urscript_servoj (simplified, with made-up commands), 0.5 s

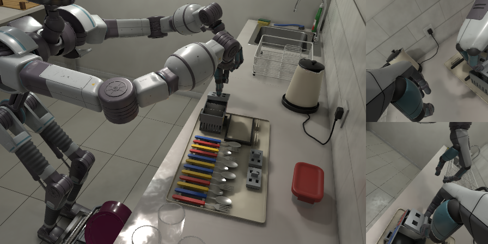R joints 118 9 -72 70 95 -77 -33, 801 194 1046, 6 -9 -99, -2 100 -9, 8, tips 22 38 153, 24 77 155, 9 55 78. L joints 102 62 -50 103 65 -82 31, 788 386 1074, 1 0 -100, -100 3 -1, 25, tips 21 -36 153, 30 -81 155, 5 -81 155. Torso joints 379. Base. Camera 1008 -1040 1699, -23 80 -56, 94 32 7
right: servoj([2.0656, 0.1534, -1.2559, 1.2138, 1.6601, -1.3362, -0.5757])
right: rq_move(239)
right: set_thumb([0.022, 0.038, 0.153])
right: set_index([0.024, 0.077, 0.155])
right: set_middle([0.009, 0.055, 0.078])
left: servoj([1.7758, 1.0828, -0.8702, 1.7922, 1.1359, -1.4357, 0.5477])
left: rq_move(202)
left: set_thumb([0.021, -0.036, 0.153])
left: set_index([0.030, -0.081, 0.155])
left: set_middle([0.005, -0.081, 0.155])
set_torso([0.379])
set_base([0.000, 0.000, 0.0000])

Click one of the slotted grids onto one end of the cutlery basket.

right: servoj([2.0629, 0.1403, -1.2534, 1.2086, 1.6619, -1.3395, -0.5890])
right: rq_move(255)
right: set_thumb([0.023, 0.051, 0.149])
right: set_index([0.025, 0.064, 0.151])
left: servoj([1.7755, 1.0875, -0.8670, 1.7882, 1.1342, -1.4439, 0.5605])
left: rq_move(201)
left: set_index([0.029, -0.081, 0.155])
set_base([0.000, 0.000, -0.0002])
